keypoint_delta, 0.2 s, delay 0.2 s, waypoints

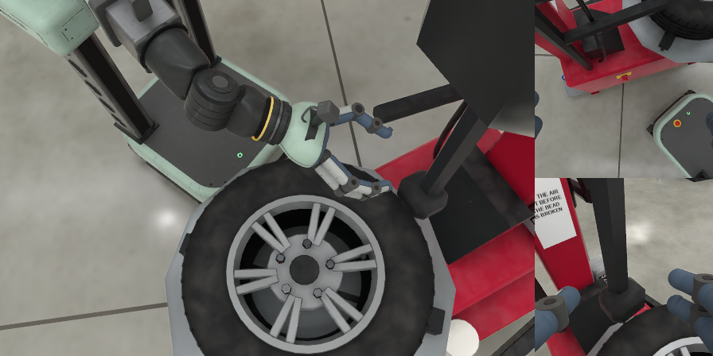R 106 565 265, 89 43 -17, -19 0 -98, 70, tips 0 -44 146, 12 43 147, -12 43 147. L 181 414 669, 10 91 -40, -99 5 -13, 126, tips 0 75 145, 12 -74 147, -12 -74 147. Camera 934, -8 92 39, 100 9 0

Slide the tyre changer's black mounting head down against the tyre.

R510509500498500490502500508t500505500i500495500m500495500 L500500500
